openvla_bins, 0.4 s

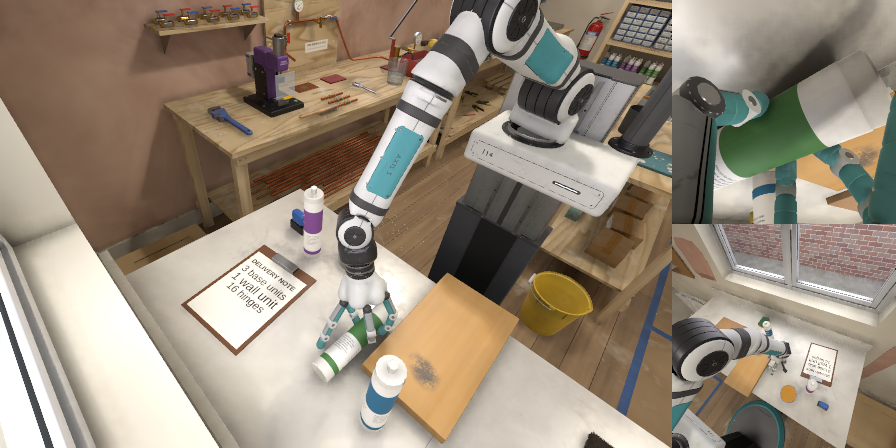R 70 231 749, 13 90 42, 65 24 -72, 45, tips 0 -31 146, 106 -34 135, 16 26 146, -16 25 145, -106 -34 135. Camera 708, 7 -74 -67

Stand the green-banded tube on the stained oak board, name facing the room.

132 92 117 117 167 142 45 128 128 128 124 129 130 130 126 129 126 128 129 133 130 131
